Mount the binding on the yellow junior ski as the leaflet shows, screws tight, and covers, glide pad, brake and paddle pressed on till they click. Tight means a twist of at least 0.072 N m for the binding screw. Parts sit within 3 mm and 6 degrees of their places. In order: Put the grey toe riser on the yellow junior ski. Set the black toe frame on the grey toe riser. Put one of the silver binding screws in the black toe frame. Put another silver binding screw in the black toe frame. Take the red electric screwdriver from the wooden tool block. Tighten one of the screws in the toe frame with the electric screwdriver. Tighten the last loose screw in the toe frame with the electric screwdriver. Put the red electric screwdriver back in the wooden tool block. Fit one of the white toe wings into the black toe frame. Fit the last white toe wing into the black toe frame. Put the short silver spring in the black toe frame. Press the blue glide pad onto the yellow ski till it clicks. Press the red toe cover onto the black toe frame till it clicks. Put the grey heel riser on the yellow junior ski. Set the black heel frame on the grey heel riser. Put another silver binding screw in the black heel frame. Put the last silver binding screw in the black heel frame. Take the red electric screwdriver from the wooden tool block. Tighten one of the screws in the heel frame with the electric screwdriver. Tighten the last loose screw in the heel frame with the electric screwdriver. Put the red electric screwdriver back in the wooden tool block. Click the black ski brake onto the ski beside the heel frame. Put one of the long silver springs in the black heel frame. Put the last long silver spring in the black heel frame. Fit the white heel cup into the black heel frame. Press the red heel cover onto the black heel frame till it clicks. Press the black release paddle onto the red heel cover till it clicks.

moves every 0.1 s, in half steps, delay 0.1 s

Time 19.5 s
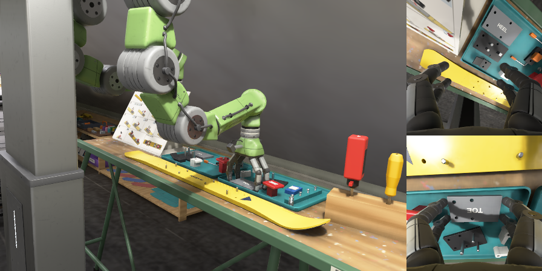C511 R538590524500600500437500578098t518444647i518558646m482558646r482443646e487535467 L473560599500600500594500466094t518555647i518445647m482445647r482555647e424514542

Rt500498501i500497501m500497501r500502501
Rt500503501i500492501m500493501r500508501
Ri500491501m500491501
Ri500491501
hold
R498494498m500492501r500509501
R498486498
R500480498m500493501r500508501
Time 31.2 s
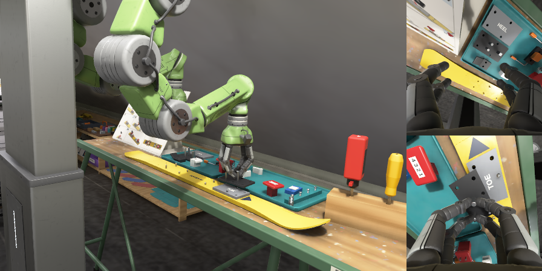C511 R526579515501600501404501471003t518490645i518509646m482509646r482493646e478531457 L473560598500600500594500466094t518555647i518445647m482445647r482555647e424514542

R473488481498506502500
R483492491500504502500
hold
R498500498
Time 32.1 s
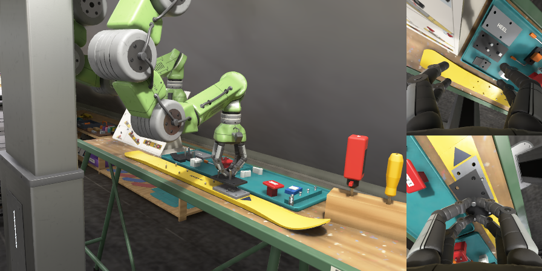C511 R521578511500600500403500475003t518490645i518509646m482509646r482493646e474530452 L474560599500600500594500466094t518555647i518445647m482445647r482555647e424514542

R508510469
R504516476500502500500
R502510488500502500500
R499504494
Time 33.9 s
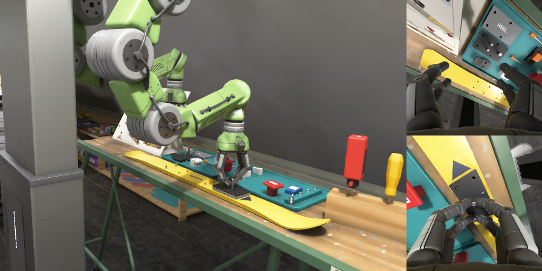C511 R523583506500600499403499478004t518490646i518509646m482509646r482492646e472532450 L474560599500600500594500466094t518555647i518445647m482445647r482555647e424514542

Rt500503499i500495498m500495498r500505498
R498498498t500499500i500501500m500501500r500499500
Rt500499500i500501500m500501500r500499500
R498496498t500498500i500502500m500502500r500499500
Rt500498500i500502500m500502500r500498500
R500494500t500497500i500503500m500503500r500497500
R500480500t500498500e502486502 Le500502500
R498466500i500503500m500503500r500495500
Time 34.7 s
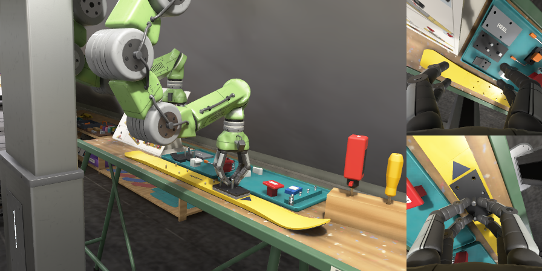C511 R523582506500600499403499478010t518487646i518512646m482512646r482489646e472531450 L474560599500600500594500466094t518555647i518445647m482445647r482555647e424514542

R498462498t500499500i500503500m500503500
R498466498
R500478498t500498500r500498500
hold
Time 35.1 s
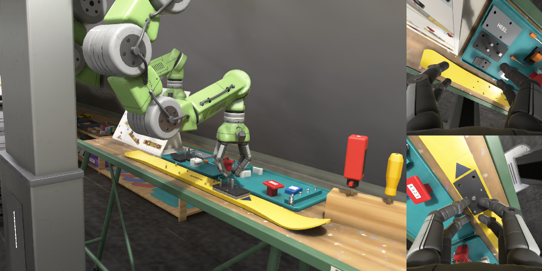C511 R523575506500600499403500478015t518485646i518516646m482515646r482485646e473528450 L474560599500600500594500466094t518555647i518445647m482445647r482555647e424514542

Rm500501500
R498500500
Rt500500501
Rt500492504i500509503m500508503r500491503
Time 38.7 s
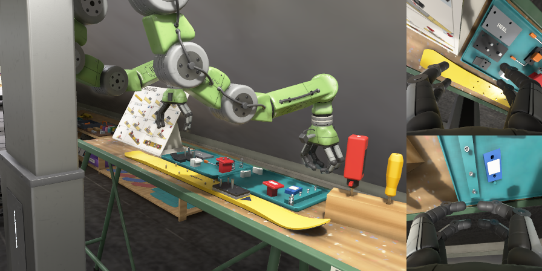C511 R594576514512599507446500584017t518480630i518513630m482513630r482487630e518521474 L474560598500600500594500466094t518555647i518445647m482445647r482555647e423514542

R498508500t500501500i500501500m500501500r500499500
R498524498t500503501
R498540498t500502501
R498548498i500502501m500502501
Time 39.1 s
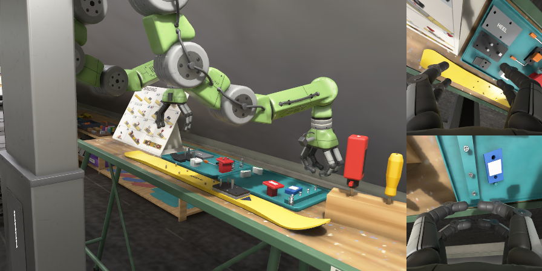C511 R594579514512599507445500584014t518484631i518514630m482514630r482486630e518522474 L474560599500600500594500466094t518555647i518445647m482445647r482555647e423514542

R498546500
R498536500
R496520499
R496508497
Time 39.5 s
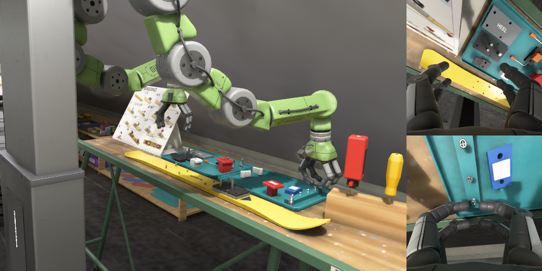C511 R594588514511599507445500584014t518485631i518515630m482515630r482486630e518523474 L474560599500600500594500466094t518555647i518445647m482445647r482555647e423514542

hold
hold
Rt500501500
Rt500505500i500495500m500495500r500504500
Rt500505500
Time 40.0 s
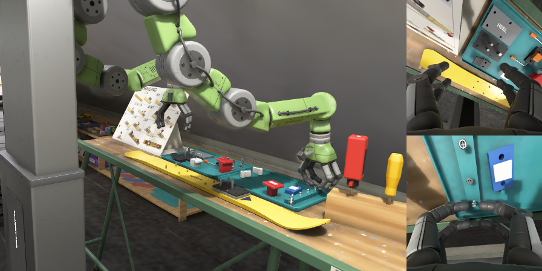C511 R594589514512599507445500584013t518486631i518515630m482515630r482486630e517524473 L474560598500600500594500466094t518555647i518445647m482445647r482555647e423514542

Rt500505500i500495500m500495500r500504500
Rt500504500i500495500m500495500r500504500
Rt500499500i500500501m500495500r500504501
Ri500500499m500495500r500504500
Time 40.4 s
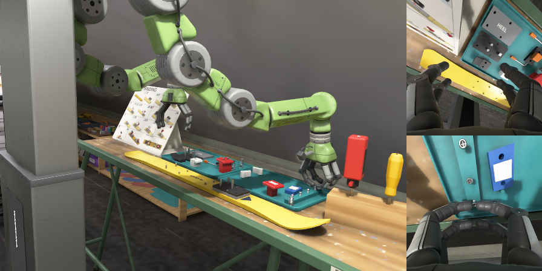C511 R594589514512599507445500584004t518491631i518511631m482509631r482491630e517524473 L474560599500600500594500466094t518555647i518445647m482445647r482555647e423514542

Ri500500499m500496500r500505500
Rt500502499i500497499m500500499r500500499
R498494500
R498488500r500500499
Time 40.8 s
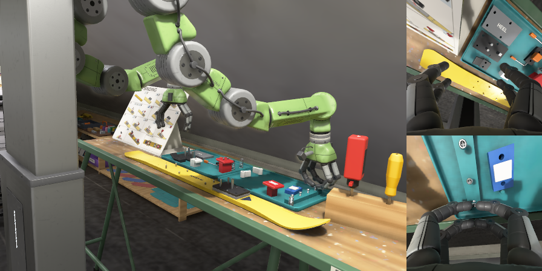C511 R594589514512599507445500584004t518490631i518510631m482507631r482493631e517524473 L474560599500600500594500466094t518555647i518445647m482445647r482555647e423514542

R498484500
R498482500
R498476498
R498466498i500498499
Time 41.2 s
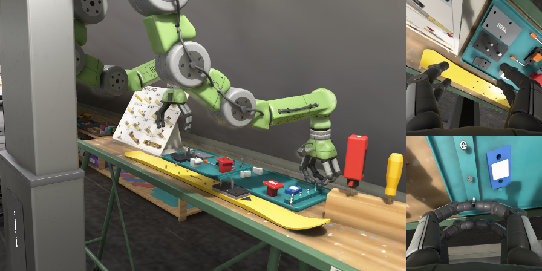C511 R594586514512599507445500584003t518490631i518510631m482507630r482492630e517524473 L474560598500600500594500466094t518555647i518445647m482445647r482555647e423514542

R483458493500508500500
R456458484500520500500
R424468473500534500500
R399480463500546500500
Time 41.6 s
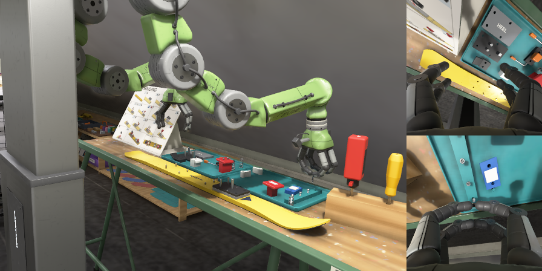C511 R588578512513599507454500589003t518490631i518510631m482507630r482492630e514525472 L474560599500600500594500466094t518555647i518445647m482445647r482555647e423514542

R384492456500554502500
R378498455500558502500
R376502454500558502500
R376502454497558504500
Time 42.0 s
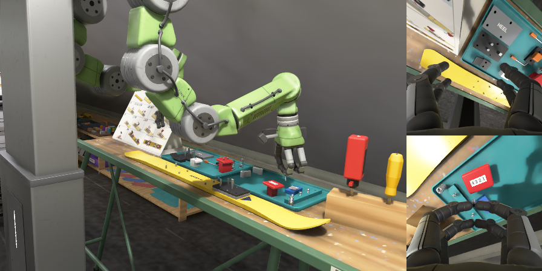C511 R564576503515599502490500600003t518490631i518509631m482507630r482492630e494533463 L473560598500600500594500466094t518555647i518445647m482445647r482555647e424514542

R380504455497558504500
R386504456500556502500
R400512461500548502500
R420518469500536502500
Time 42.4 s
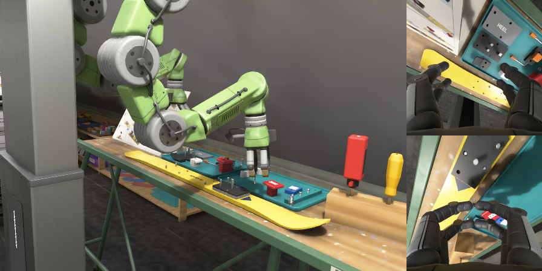C511 R541576494515599496529499596003t518490631i518509631m482507630r482492630e475536452 L474560599500600500594500466094t518555647i518445647m482445647r482555647e424514542

R447522478500526502500
R468524486500516502500
R483520493500508502500
hold
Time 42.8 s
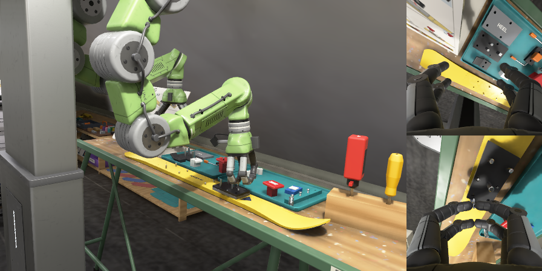C511 R531581490513599494545500589003t518490631i518509631m482507630r482492630e466537445 L474560599500600500594500466094t518555647i518445647m482445647r482555647e424514542

hold
R498498500500500502500
hold
hold
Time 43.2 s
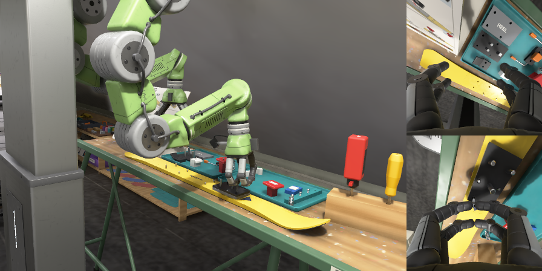C511 R530581490512599493545500589003t518490631i518509631m482507630r482492630e466537444 L474560599500600500594500466094t518555647i518445647m482445647r482555647e424514542

R498500498
R494498501
R491498502
R493498503
hold
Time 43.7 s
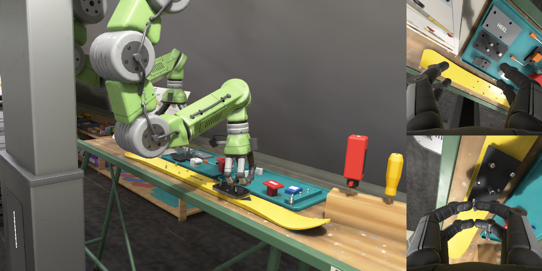C511 R530581490512599493545501589003t518490631i518509631m482507630r482492630e466537444 L474560599500600500594500466094t518555647i518445647m482445647r482555647e424514542

hold
hold
R498500498500500498500
R498502498
R498504498
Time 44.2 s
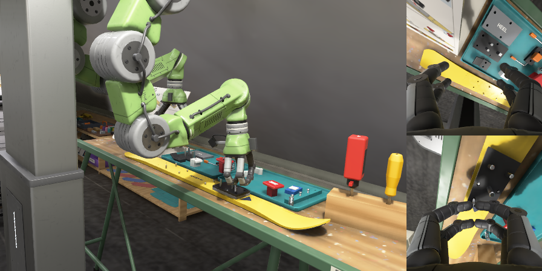C511 R529581490512599493545500589003t518490631i518509631m482507630r482492630e466537444 L474560599500600500594500466094t518555647i518445647m482445647r482555647e424514542

R500506500
R500506500
R498506500
R498506498
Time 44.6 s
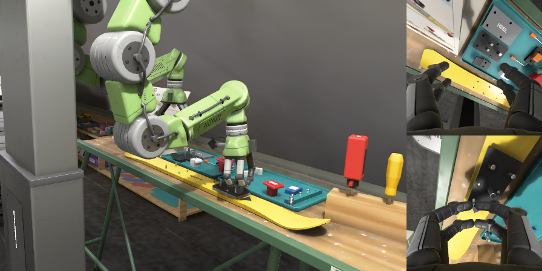C511 R529583490513599493545500589003t518490631i518509631m482507630r482492630e466538444 L474560599500600500594500466094t518555647i518445647m482445647r482555647e424514542

R500508498
R500508498
R500508498
R501508496
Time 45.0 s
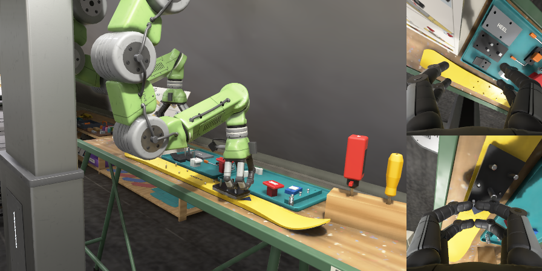C511 R530584490513599493545500589003t518490631i518509631m482507630r482492630e466538444 L474560599500600500594500466094t518555647i518445647m482445647r482555647e424514542

R501508496
R498506498
hold
hold
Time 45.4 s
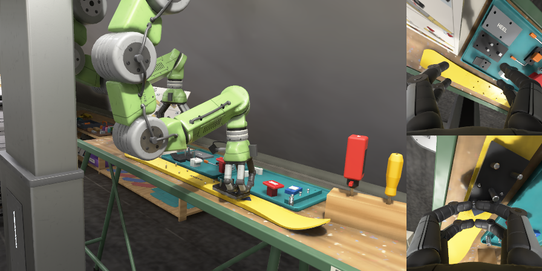C511 R530586490513599493546500589003t518490631i518510631m482507630r482492630e465538444 L474560599500600500594500466094t518555647i518445647m482445647r482555647e424514542

R498500498
hold
Ri500499500
R498498498t500499500i500499500
Ri500501500m500501500r500499500
R498496500t500498500i500502500m500502500r500498500
Rt500497500i500503499m500503500r500497500
R500496498t500495500i500505500m500507500r500494500
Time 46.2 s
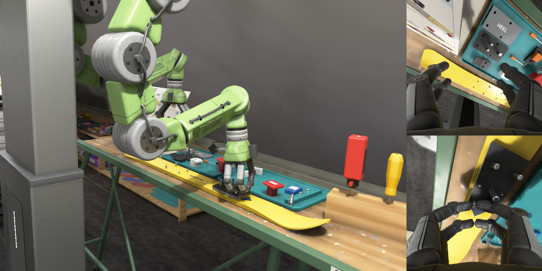C511 R530586490513599493545500589006t518489630i518511631m482508630r482491630e465538444 L474560599500600500594500466094t518555647i518445647m482445647r482555647e424514542

R502490498r500494500
R508478501t500498500
R528472505
R557476513i500500499
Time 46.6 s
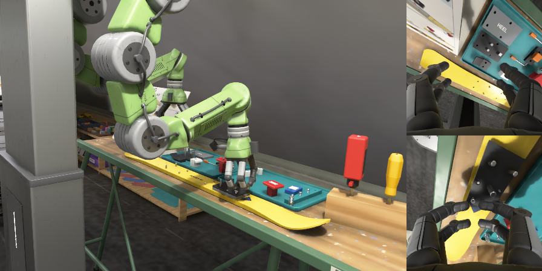C511 R531583490513599494545500589014t518485631i518515631m482514630r482485630e466538444 L474560599500600500594500466094t518555647i518445647m482445647r482555647e424514542

R586480518
R607480524
R617478526
R621480527
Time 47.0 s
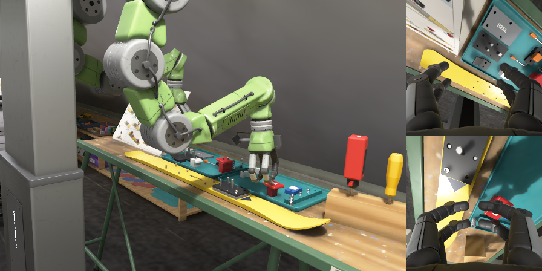C511 R550579495512599493545501589014t518485631i518515630m482515630r482485630e479537455 L474560599500600500594500466094t518555647i518445647m482445647r482555647e424514542

R618484524
R612488523
R596490520
R574492516
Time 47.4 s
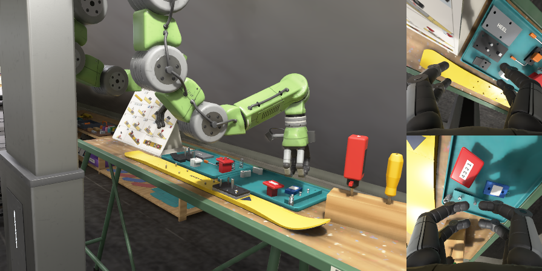C511 R574576500512599493546501589014t518485631i518515630m482515630r482485630e500532466 L474560599500600500594500466094t518555647i518445647m482445647r482555647e424514542

R555496512
R539498509
R523498506
hold
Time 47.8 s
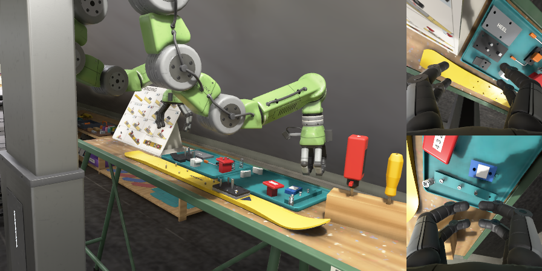C511 R586576502512599493545501589014t518485631i518515630m482515630r482485630e511528470 L474560599500600500594500466094t518555647i518445647m482445647r482555647e423514542

hold
R496500497500500500500
hold
R498498500
R498508500
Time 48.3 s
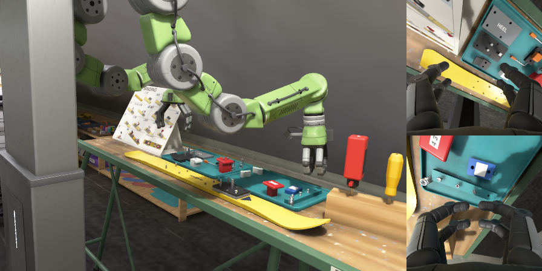C511 R586576503512599493546501589014t518485631i518515630m482515630r482485630e511527471 L474560598500600500594500466094t518555647i518445647m482445647r482555647e423514542

R498524500
R496538497
R498546500
R498546500
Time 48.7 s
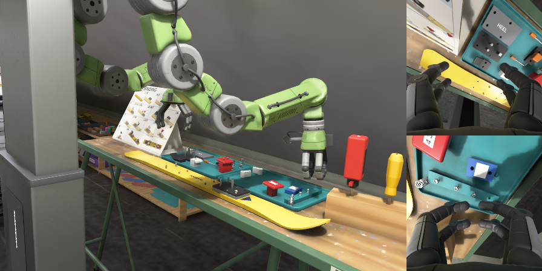C511 R586580503512599493546501589014t518485631i518515630m482515630r482485630e511528471 L474560599500600500594500466094t518555647i518445647m482445647r482555647e423514542

R498536500
R496524497
hold
hold
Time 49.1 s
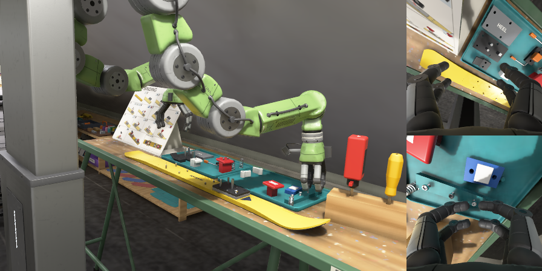C511 R586588503512599493546501589014t518485631i518515630m482515630r482485630e510530470 L474560599500600500594500466094t518555647i518445647m482445647r482555647e423514542

hold
hold
Rt500505500i500495500m500496500r500505500
hold
Rt500505500m500496500r500505500
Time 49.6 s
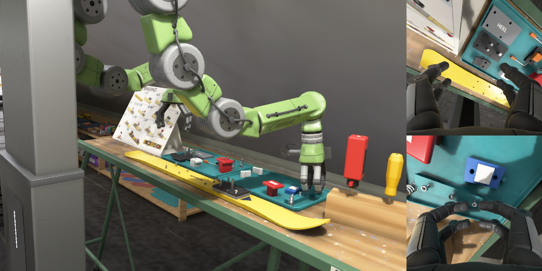C511 R586589503512599493546500589012t518486631i518514630m482514630r482486630e510530470 L474560598500600500594500466094t518555647i518445647m482445647r482555647e423514542

Rt500504500i500495500m500496500r500505500
Rt500498500i500500501m500496500r500505500
Rm500496500r500505500
Ri500500499m500495500r500504500
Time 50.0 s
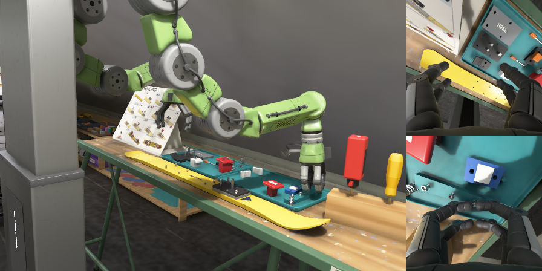C511 R586588503512599493546500589004t518490631i518510631m482509630r482492631e510530470 L474560599500600500594500466094t518555647i518445647m482445647r482555647e423514542

Rt500501500i500498499m500499500r500501500
R500496500r500500499
R498490500t500505500i500495500m500497500r500502499
R498484500t500505500i500495500
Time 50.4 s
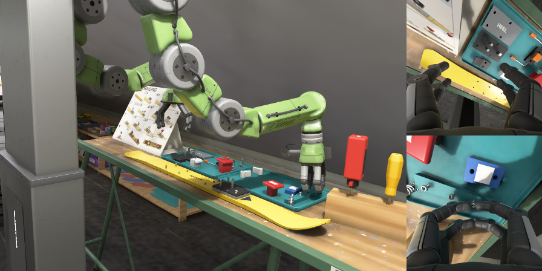C511 R586589503512599493546501589005t518489631i518509630m482508631r482494631e510530470 L474560599500600500594500466094t518555647i518445647m482445647r482555647e423514542

R498482500t500501499i500499499m500499499r500501499
R498478500r500502499
R498472498
R489464496m500499499
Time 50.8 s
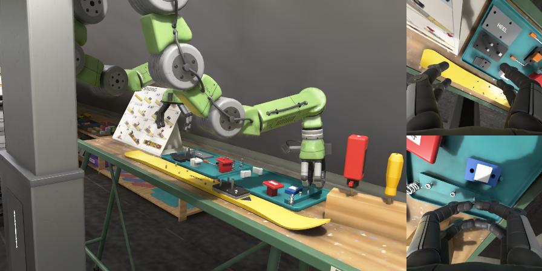C511 R586585503512599493546500589003t518490631i518509631m482507631r482493631e510529470 L474560598500600500594500466094t518555647i518445647m482445647r482555647e423514542

R469458494
R437462490
R405474486
R383488482
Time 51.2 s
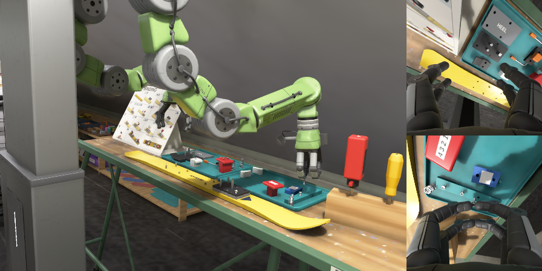C511 R580578502513599494545500589003t518490631i518509630m482508631r482494631e505531468 L474560599500600500594500466094t518555647i518445647m482445647r482555647e423514542

R375496481
R379502481
R387506483
R403512486
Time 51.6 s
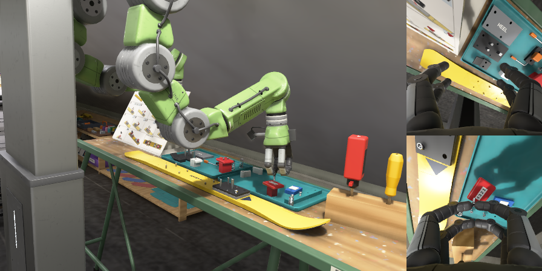C511 R556576498513599494545499589003t518490631i518509630m482508631r482494631e486536460 L473560598500600500594500466094t518555647i518445647m482445647r482555647e424514542

R425516488
R447520490
R467522494
R482520497
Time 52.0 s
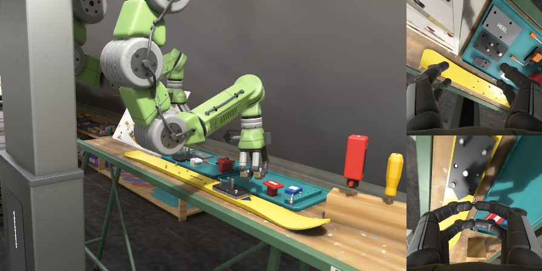C511 R539579496513599493546500589003t518490631i518509630m482508631r482494631e475538452 L474560599500600500594500466094t518555647i518445647m482445647r482555647e424514542

R492510499
hold
hold
hold
